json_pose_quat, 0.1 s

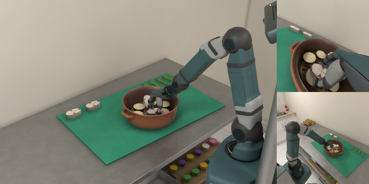R 510 -104 74, 13 20 -97, 83 -56 0, 42, tips 15 13 125, 21 70 126, 4 71 126. Base. Camera -178 1218 1080, 43 -74 -52, -86 -50 0
{"arm": {"position": [0.510, -0.104, 0.074], "rotation": [0.058, -0.877, -0.464, -0.107], "gripper": 0.042, "thumb": [0.015, 0.013, 0.125], "index": [0.021, 0.070, 0.126], "middle": [0.004, 0.071, 0.126]}, "base": [0.000, 0.000, 0.000]}

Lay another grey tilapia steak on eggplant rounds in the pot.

{"arm": {"position": [0.510, -0.104, 0.086], "gripper": 0.063, "thumb": [0.015, 0.008, 0.125], "index": [0.021, 0.086, 0.126], "middle": [0.004, 0.086, 0.126]}}
